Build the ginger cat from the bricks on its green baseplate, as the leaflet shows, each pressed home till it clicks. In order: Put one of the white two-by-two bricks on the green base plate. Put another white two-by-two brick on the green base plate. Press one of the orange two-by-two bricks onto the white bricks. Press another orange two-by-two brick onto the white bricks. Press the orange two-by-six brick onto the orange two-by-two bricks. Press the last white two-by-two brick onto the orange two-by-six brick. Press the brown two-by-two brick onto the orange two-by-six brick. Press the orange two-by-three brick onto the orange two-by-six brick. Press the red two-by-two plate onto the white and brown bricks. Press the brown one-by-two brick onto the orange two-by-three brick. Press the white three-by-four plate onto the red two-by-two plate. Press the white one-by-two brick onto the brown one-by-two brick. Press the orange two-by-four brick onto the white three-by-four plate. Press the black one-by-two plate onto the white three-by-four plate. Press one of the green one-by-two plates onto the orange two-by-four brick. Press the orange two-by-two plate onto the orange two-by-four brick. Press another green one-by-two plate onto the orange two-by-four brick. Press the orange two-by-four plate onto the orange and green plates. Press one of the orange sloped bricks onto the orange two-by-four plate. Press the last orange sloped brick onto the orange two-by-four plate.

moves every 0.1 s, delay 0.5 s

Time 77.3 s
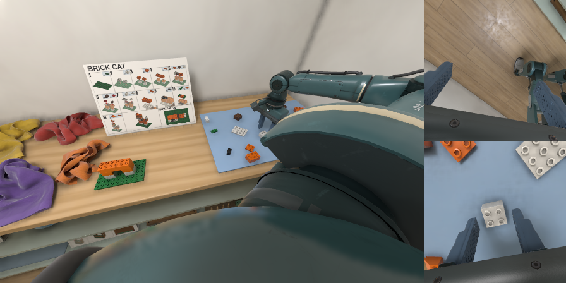C546 R556605370500600500447500585046e605534315 L363561205500600501571500570110e403520143 E456546

hold
hold
hold
R499500500500500500460
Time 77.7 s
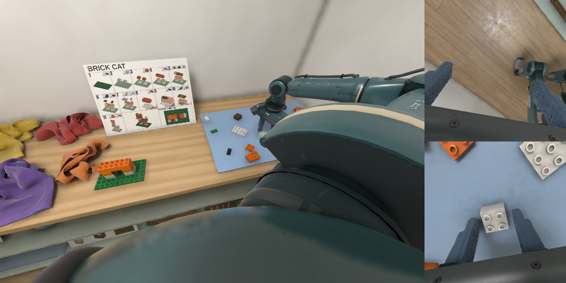C546 R557610371500600500446500584046e604534316 L363561205500600501571500570110e403520143 E456546

R500500500500500500460
R500500500500500500460
hold
hold
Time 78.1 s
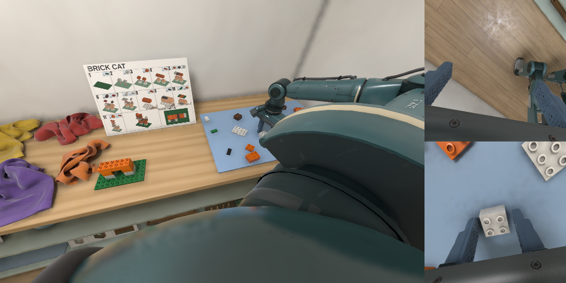C546 R557611371500600500446500584046e604534317 L363561205500600501571500570110e403520143 E456546

hold
hold
hold
R500491500
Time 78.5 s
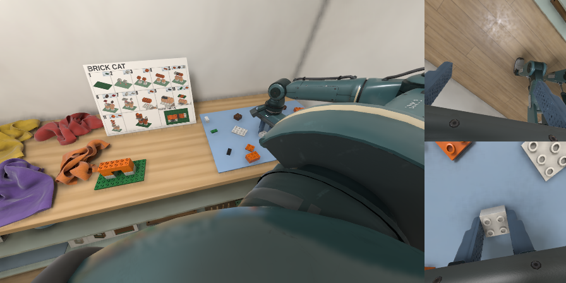C546 R557611371500600500446500584031e604534317 L363561205500600501571500570110e403520143 E456546

R500481500
R500477500
R500480500
R500488500
R500496499
hold
R500500500
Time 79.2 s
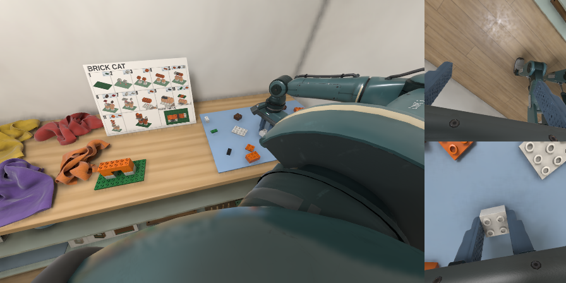C546 R557608371500600500446500584031e605534316 L363561205500600501571500570110e403520143 E456546

R499499500
R495492499
R487485496500501500500
R472485491500502500500
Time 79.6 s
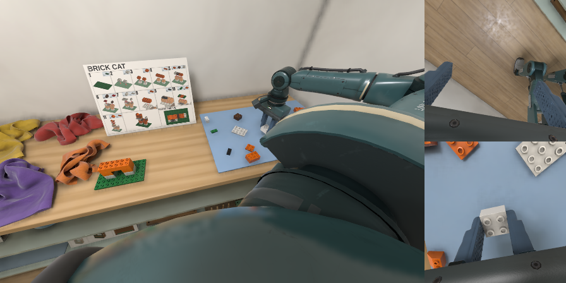C546 R557602370500600500446500584031e605533315 L363561205500600501571500570110e403520143 E456546

R459490487500503500500e490506517
R450494484500503500500e485508524
R448496483500503500500
R446496482500503500500
